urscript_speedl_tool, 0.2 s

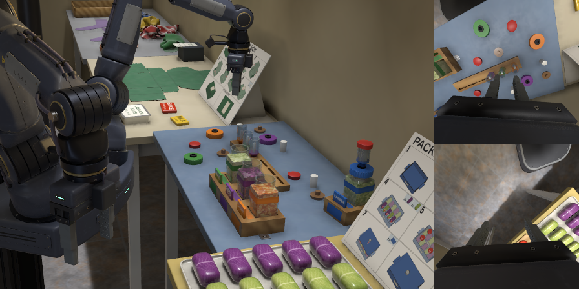R -185 505 786, 0 100 0, 47 0 88, 76. L 78 534 1716, 0 100 0, 18 0 98, 28. Base. Camera 742, 1 39 92, 100 -3 0

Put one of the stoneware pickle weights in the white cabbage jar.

speedl(in_tool([0.000, 0.000, 0.000, 0.00, 0.00, 0.00]), a=5) # right
rq_move(80) # right
speedl(in_tool([-0.060, 0.195, 0.117, 0.02, 0.03, -0.06]), a=5) # left
rq_move(191) # left
set_base([0.000, 0.000, 0.00])
